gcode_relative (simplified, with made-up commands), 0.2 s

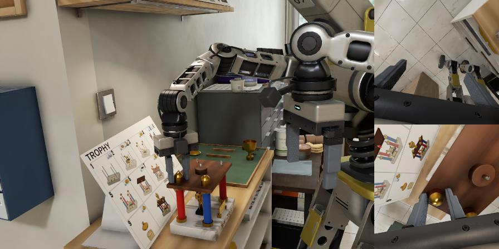R 526 -11 166, 0 0 -100, -97 -23 0, 33. L 342 343 305, 0 0 -100, 0 -100 0, 110. Base. Camera 629 843 535, -15 -96 -25, -98 17 -6

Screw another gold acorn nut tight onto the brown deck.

T1 G91 G1 X-0.5 Y-0.5 Z0.5 A0.0 B0.0 C22.6 S33.5
